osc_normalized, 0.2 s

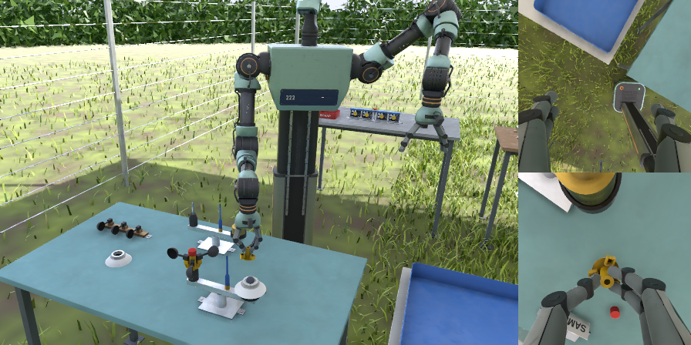R 455 -244 90, 0 0 -100, -19 98 0, 7, tips 0 -12 145, 12 12 146, -12 12 146. L 412 363 451, 0 0 -100, 0 -100 0, 126, tips 0 75 145, 12 -74 147, -12 -74 147. Base. Camera 1753 -287 885, -93 6 -36, 5 100 2

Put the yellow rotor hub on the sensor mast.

[0.002, -0.005, -0.003, 0.000, 0.000, 0.000, 1.00, 0.000, 0.000, 0.000, 0.000, 0.000, 0.000, 0.000, 0.000, 0.000, 0.004, -0.008, 0.001, 0.004, 0.002, 0.000, -1.00, 0.000, 0.000, 0.000, 0.000, 0.000, 0.000, 0.000, 0.000, 0.000, 0.088, -0.340, -0.061]
